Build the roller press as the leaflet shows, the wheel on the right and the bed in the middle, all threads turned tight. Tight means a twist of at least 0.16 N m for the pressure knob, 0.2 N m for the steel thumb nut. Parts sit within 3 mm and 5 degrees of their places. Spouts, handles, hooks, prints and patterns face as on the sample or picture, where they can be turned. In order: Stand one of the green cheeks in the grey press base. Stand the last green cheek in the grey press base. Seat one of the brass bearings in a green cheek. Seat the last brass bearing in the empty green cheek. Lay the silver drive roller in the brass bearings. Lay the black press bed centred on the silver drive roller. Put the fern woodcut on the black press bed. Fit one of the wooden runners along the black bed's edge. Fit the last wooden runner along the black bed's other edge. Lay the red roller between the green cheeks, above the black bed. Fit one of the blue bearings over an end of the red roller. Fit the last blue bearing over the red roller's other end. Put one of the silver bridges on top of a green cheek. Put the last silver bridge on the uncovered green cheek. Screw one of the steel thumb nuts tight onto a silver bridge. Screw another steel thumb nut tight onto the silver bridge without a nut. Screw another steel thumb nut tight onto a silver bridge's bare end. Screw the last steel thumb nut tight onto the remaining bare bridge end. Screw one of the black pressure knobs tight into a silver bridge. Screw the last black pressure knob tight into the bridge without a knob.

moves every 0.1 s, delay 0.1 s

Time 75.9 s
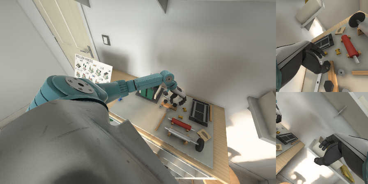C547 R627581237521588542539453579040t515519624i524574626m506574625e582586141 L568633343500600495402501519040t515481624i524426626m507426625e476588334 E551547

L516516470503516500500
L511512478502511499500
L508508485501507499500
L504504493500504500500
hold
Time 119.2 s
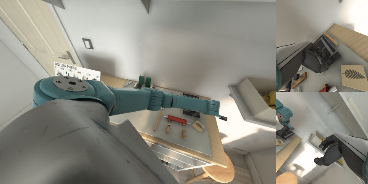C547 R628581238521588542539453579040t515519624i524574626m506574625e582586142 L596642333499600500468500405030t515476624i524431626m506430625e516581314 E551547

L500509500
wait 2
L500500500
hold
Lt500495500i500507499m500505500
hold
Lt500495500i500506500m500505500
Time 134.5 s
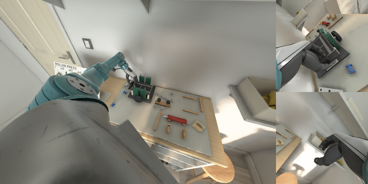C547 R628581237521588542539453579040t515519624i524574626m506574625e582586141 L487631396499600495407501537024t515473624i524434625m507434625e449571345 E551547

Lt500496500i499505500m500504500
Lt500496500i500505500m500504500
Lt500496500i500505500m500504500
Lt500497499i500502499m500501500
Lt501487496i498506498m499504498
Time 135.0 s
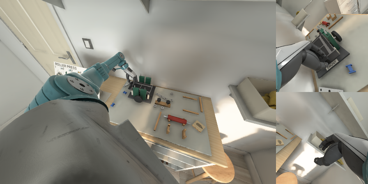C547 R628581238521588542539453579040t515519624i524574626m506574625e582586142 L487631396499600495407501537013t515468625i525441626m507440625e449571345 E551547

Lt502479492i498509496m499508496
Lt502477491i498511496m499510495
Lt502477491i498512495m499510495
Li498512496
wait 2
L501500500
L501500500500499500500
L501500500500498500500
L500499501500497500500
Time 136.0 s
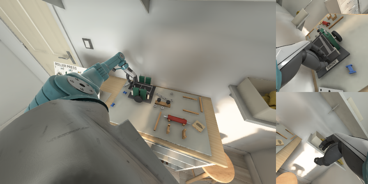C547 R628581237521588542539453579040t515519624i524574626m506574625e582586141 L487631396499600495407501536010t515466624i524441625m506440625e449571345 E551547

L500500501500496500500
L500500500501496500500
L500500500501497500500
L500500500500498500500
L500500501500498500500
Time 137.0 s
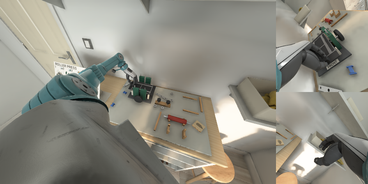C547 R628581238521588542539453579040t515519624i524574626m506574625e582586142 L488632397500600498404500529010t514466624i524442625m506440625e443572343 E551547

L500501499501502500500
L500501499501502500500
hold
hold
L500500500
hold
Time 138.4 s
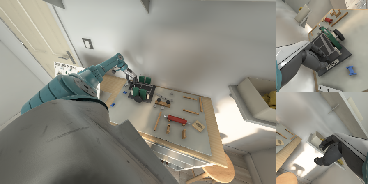C547 R628581238521588542539453579040t515519624i524574626m506574625e582586142 L488632396500600499404501527010t514466624i524442625m506440625e441572342 E551547

L500500500501497500500
Lt505477492
L500501500501501500500
L500501500500503500500
L500500500500504500500
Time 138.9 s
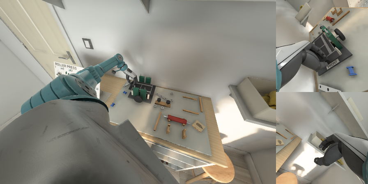C547 R628581237521588542539453579040t515519624i524574626m506574625e582586141 L488632396500600501403500525010t514466624i524442625m506440625e439572341 E551547

L500499500500503500500
hold
L500500500
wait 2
Lt503483494i498509497m500508497
L500499500500499500500t501494498i499503499m500503499
Lt500501500i500499500m500499500
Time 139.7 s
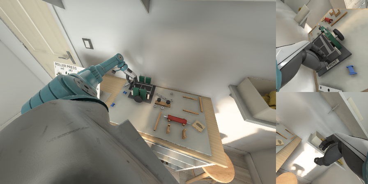C547 R628581237521588542539453579040t515519624i524574626m506574625e582586141 L488632396500600500404500529010t515466624i523441625m506440625e441572342 E551547

L500499500500500500500t500501500i500499500
L500498500t500501500i500498500m500498500
L500496500t500502500i500498500m500498500
L500494500t500505500i500495500m500495500
L500492500t500505500i500495500m500495500
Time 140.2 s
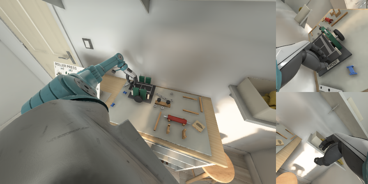C547 R628581237521588542539453579040t515519624i524574626m506574625e582586141 L488631396500600500404500528016t515469624i523439625m506438625e440572342 E551547

L500490500i500496500
L500488500
L500489500
L500491500i500499500
L500495500
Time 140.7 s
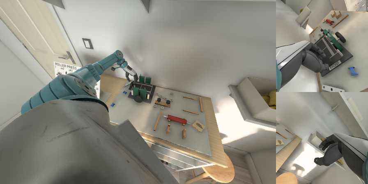C547 R628581238521588542539453579040t515519624i524574626m506574625e582586142 L488626396500600500404500528026t515474624i523433625m507433625e439570342 E551547

Lt501500500
hold
hold
hold
L500488500t500505500i500494500m500494500
L500475500t500511500i500489500m500488500
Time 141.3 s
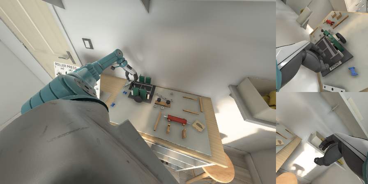C547 R628581237521588542539453579040t515519624i524574626m506574625e582586141 L488624396500600500404500528027t515474624i523432625m507433625e438569342 E551547

L500462499t500515500i500485500m500484500
L505456496500499500500t500516500i500484500m500484500e488480502
L520464485500495500500e485483500
L538479473500491500500
L549496464499489500500
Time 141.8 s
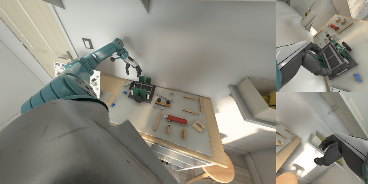C547 R628581237521588542539453579040t515519624i524574626m506574625e582586142 L496605390500600501402499522067t515494625i524412625m507412625e431561342 E551547

L553507461499488499500t500501500
L554513460500488499500
L554514460500488499500
L555513460500487499500
L555513460500487499500
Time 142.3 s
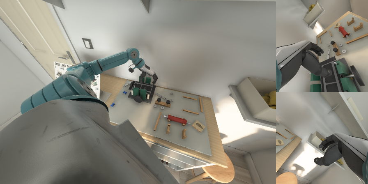C547 R628581237521588542539453579040t515519624i524574626m506574625e582586142 L521610371499600501400499502069t515495624i524411625m507411625e433566341 E551547

L555513461500487499500
L555513461499487499500
L554512461499487499500
L554512460500488500500
L554513461500488500500
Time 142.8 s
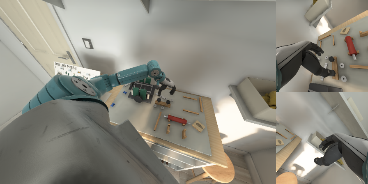C547 R628581237521588542539453579040t515519624i524574626m506574625e582586141 L549617350500600500402500479069t515495625i524411625m507411625e453582339 E551547

L554513461500487499500
L553513461501487499500
L553512461501487500500
L553513461500488500500
L553513461500488500500
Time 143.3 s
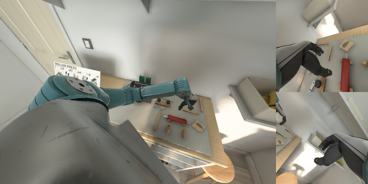C547 R628581237521588542539453579040t515519624i524574626m506574625e582586141 L578623330500600500410500457069t515495625i524411625m507411625e483593328 E551547

L550516463500488500500
L545520467500489499500
L531527477501493499500
L517532488501496500500
L506529496
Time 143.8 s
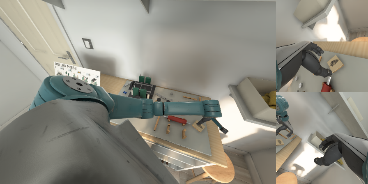C547 R627581238521588542539453579040t515519624i524574626m506574625e582586142 L600634313500600500419500442069t515495625i524411625m507411625e507594309 E551547

L501521499
L499511500
hold
hold
L500500501
hold
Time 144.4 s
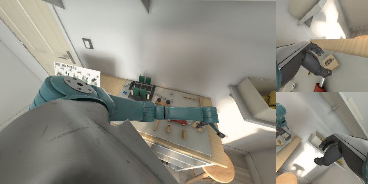C547 R628581237521588542539453579040t515519624i524574626m506574625e582586141 L601641312500600500419500441069t515495625i524411625m507411625e508595305 E551547

hold
hold
L500509501500500499500
L500518501
L500520501
L500516500
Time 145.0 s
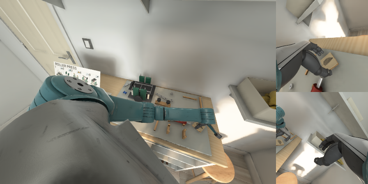C547 R627581237521588542539453579040t515519624i524574626m506574625e582586141 L601647313500600500419500441069t515495625i524411625m507411625e508595304 E551547

L500509500
hold
L500500500
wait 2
Lt500495500i500505500m500505500
hold
Li500505500m500505500
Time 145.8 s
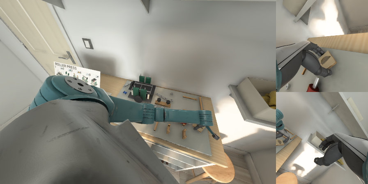C547 R628581237521588542539453579040t515519624i524574626m506574625e582586142 L601649313500600500419500441062t515492625i523415625m507415625e508596304 E551547

Lt500496500i500505500m500505500
Lt500496500i500505500m500505500
Lt500496500i500505500m500505500
Lt500501500i500505500m500505500
Lt500497500i500501500m500501500
Lt500491499i500502499m500502499
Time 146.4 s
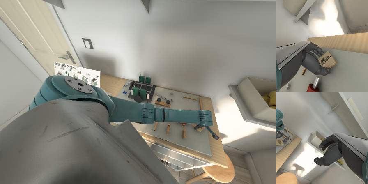C547 R628581237521588542539453579040t515519624i524574626m506574625e582586142 L601649313500600500419500441053t515489625i524421626m507421626e508596304 E551547

Lt501484498i500504499m500504498
Lt501486499
Lt501486499i499508500m500508499
hold
hold
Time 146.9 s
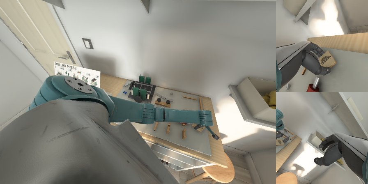C547 R627581237521588542539453579040t515519624i524574626m506574625e582586141 L601649313500600500419500441051t515487624i524420625m507420625e508596304 E551547

hold
L499488501
L498475502
L495461504499499500500e497495514
L492452506499498500500e497493517
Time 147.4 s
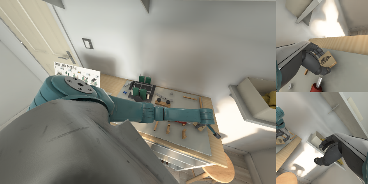C547 R627581237521588542539453579040t515519624i524574626m506574625e582586142 L600644313500600500419501441051t515487625i523421626m507421625e507596305 E551547

L489442509500498500500e498490518
L486437511500498500500e500488518
L480438516500497501500e498487521
L472445522500495501500e492483530
L461465531500493501500e478490534
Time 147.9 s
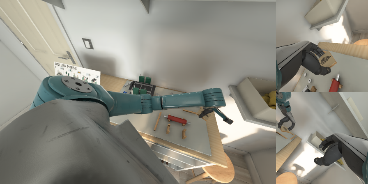C547 R628581238521588542539453579040t515519624i524574626m506574625e582586142 L594615319501600500422501438051t515487625i523421626m507421625e506591315 E551547

L451485539500491501500e463500530
L445497543500490501500e455506525
L444499543500491500500e451505521
L444501543500491500500e449502519
L445500543500490501500
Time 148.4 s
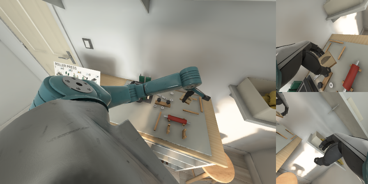C547 R627581237521588542539453579040t515519624i524574626m506574625e582586141 L569605338501600500432501427051t515487625i523421626m507421625e487590330 E551547

L445500543500490501500
L445500543500490501500
L445500543500490500500
L446500543500491500500
L446500543500491501500
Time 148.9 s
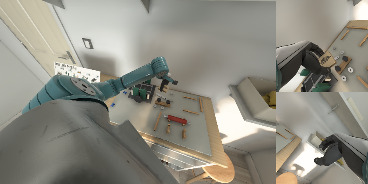C547 R627581237521588542539453579040t515519624i524574626m506574625e582586141 L540605361501600500446501416051t515487625i523421626m507421625e459588336 E551547

L446501543500490501500
L446504542500490500500e458487495
L447510540500491500500e463490491
L456525534500493501500
L467540526501494501500
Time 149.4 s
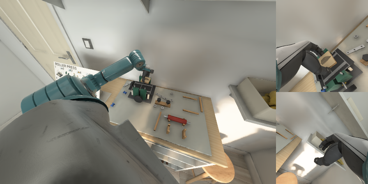C547 R628581237521588542539453579040t515519624i524574626m506574625e582586141 L511607383501600500461500408051t515487625i523421626m507421625e436581335 E551547

L478545518501496500500
L485540511501497500500
L490529507
L494519504500499500500
L497509502
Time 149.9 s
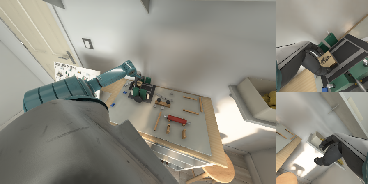C547 R628581238521588542539453579040t515519624i524574626m506574625e582586141 L499628393501600500467501405051t515487625i523421626m507421625e430585328 E551547

L499503501
hold
hold
hold
L501500500505500503500
L501502500509500505500
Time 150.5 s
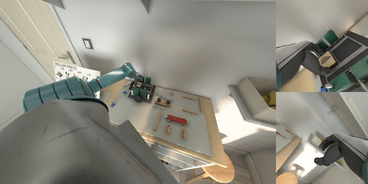C547 R628581238521588542539453579040t515519624i524574626m506574625e582586141 L499629393500600500468500405051t515487625i523421626m507421625e430585328 E551547

L501504499508500504500
L500505500
L500503500
L500502499
L501501496
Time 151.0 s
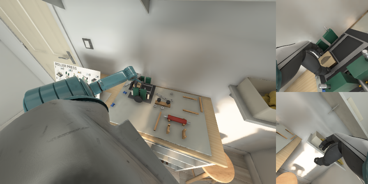C547 R628581238521588542539453579040t515519624i524574626m506574625e582586141 L499631394496599510467508406051t515487625i523421626m507421625e431587326 E551547

L502500494
L502500497498500499500
L500502500496499498500
L499503502494499497500
L499503502493500496500
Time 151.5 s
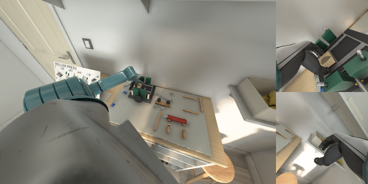C547 R628581238521588542539453579040t515519624i524574626m506574625e582586141 L499631392497600507468506405051t515487625i523421626m507421625e431587326 E551547

L499502502495500497500
L499501502
L499501502
L499501502
hold
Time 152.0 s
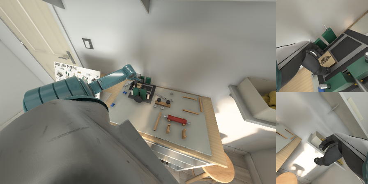C547 R628581238521588542539453579040t515519624i524574626m506574625e582586142 L499632393501600500468501405051t516488625i523421626m507421625e431587327 E551547

L499501501
hold
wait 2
Lt500493499i500503499m500503499
Lt501500500i500501500m500501500
Lt500501500i500499500m500499500
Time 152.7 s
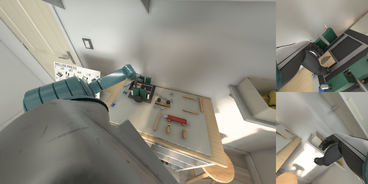C547 R628581238521588542539453579040t515519624i524574626m506574625e582586142 L499632393500600500468501405052t516488624i524421625m507421625e431587327 E551547

L500500500t500501500i500498500m500498500
L500498500t500502500i500497500m500497500
L500496500t500502500i500497500m500497500
L500494500t500505500i500494500m500494500
L500492500t499503500
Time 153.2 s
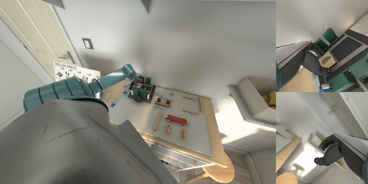C547 R628581238521588542539453579040t515519624i524574626m506574625e582586142 L499631393500600501468501405060t516492625i524416626m507417625e431586327 E551547

L501489500i500497500
L501487500
L500488500
L500491501t500499500
L500495501
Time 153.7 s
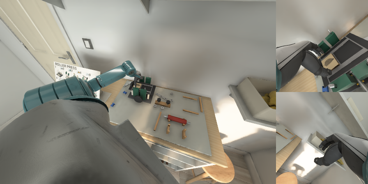C547 R628581238521588542539453579040t515519624i524574626m506574625e582586142 L499626393501600501469501405065t515494625i524413626m507413625e430584329 E551547

hold
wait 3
Ri500502500m500499500
Rt500493501i499509501m499491497
Rt500482501i496520501m499478480
Rt500474500i493526499m500472461
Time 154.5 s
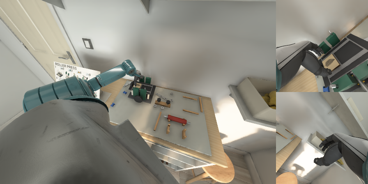C547 R628581238521588542539453579044t515515625i523580626m505568623e582586141 L499625393500600501468501405064t515493624i524413626m507413625e430584329 E551547

Rt500476498i494520498m501481456
Ri495511497m501493472
Rm501498491
Rm500500497
Rm500500498
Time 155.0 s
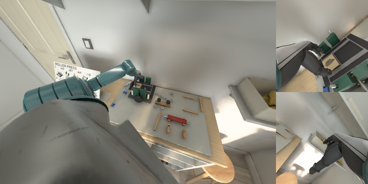C547 R628581238521588542539453579071t515488623i515606624m506543577e582586141 L499625393500600500468501405064t515493624i524413626m507413625e430584329 E551547

R500505497499498501500t500510502i500495502 L501494498500501499500t500495500i500505500m500506500
R501514490497494503500t500516501i500489502 L504484495501503499500t500489500i500510500m500511500
R501525482494489504500t500515501i500489502 L511475487504509498500t500489500i500511500m500511500
R501535476492485506500t500510500i500488500 L520469478507515497500t500497500i500501500m499501500
R501544471490482507500t500510500i500490500e496492489 L528466468509521495500t500493499i500503499m499503499e488489500
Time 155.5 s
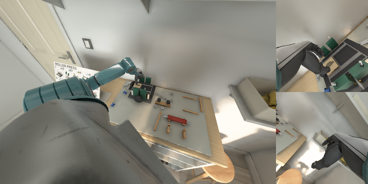C547 R627589232513591538532460586050t515504625i515594626m506544575e581584138 L502617390503600504460505408044t515483625i524423626m507424625e429582329 E551547

R502550467488480508500t500512500i500491500e500494495 L533463462510526494500t500498500i500503500m500502500e488489500
R501553466486478507500t500511500i500489500e506494500 L536461459511529492500t500498500m500503500
R500552466486478506500t500510500i500490500 L537460458510530490500i500501500
R500546469487480504500t500509500i500490500 L536462459509529489500
R500539475488483503500t500509500i500488500 L535463460507528489500
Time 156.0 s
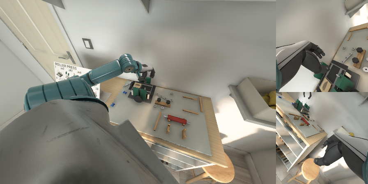C547 R627615214489598518501482598027t515519625i515578626m506543575e581580135 L521597370522596517425528440040t515481624i524426625m506426625e423577329 E551547

R500530481491487502500t500501499i500495499 L531466465506526489500
R500520487494491501500t501515496i502482496m500500497 L527472471504522490500
R500512493496495500500t500503500i500496500m500500499 L520478479503517492500
R500505497t501509498i501490498m500500499 L514485486502511494500
Rt500495501i499505501m500500502 L508492492501507497500
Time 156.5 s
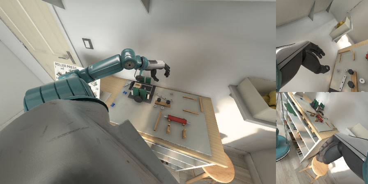C547 R627627206485599503483494598008t516530623i516563625m506543573e585580139 L535582354543589513414545476040t515481624i524425625m506426625e425572334 E551547

Rt499497501i499504501 L504496496500503498500
Rm500500501
hold
hold
hold
B500501504
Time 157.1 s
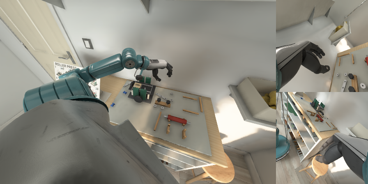C547 R627627206485599503483495598012t515527624i515566626m506543574e585580138 L537580352546588511414547480040t515481624i524425625m506426625e425571335 E551547

B498504514
B496509528
B494514543
B493518555
B492520563
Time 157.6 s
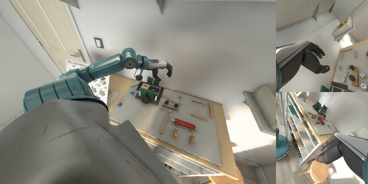C547 R627627206485599503483495598012t515527624i515566626m506543574e585580139 L537580352546588511414547479040t515481624i524425625m506426625e425571335 E551547

B491521568
B490522570
B491521568
B492519562
B493517553
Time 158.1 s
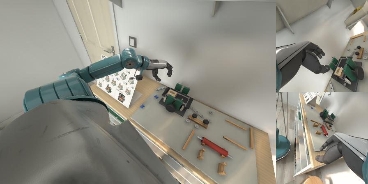C547 R627627206485599503483495598012t515527624i515566626m506543574e584580135 L537581352546588511414547479040t515481624i524425625m506426625e429571335 E551547

B494513542
B496509529
B498504514
B500503508
B501505516
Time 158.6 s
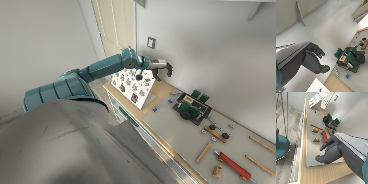C547 R627627206485599503483495598012t515527624i515566626m506543574e585580138 L537581352546588511414547479040t515481624i524425625m506426625e426571334 E551547

B502511532
B502516546
B501520557
B501523565
B502524570
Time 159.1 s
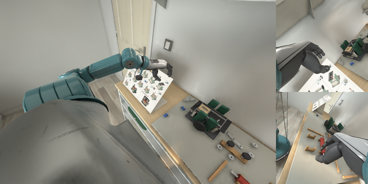C547 R627627206485599503483495598012t515527624i515566626m506543574e583580135 L537581352546588511414547479040t515481624i524425625m506426625e429571335 E551547

B502524570
B501523567
B501521560
B502517550
B501513537
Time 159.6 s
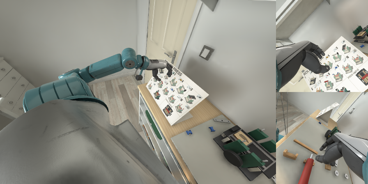C547 R627627206485599503483495598012t515527624i515566626m506543574e585580138 L537580352546588511414547479040t515481624i524425625m506426625e426571334 E551547

B501508523
hold
hold
hold
hold
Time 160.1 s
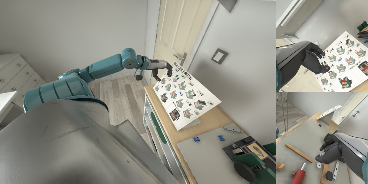C547 R627627206485599503483495598012t515527624i515566626m506543574e585580139 L537580352546588511414547479040t515481624i524425625m506426625e425571335 E551547

hold
hold
hold
hold
E493500
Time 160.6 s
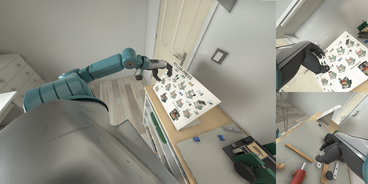C547 R627627206485599503483495598012t515527624i515566626m506543574e585580139 L537580352546588511414547479040t515481624i524425625m506426625e425571335 E551547

E474500
E445500
E414500
E386500
E364500
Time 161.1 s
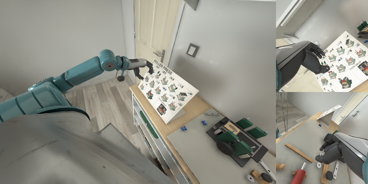C547 R628627239485599499459495591012t515527624i515566626m506543574e605580163 L504580357542588523422547458040t515481624i524425625m506426625e401571312 E537547

E349500
E343500
E345500
E356500
E376500
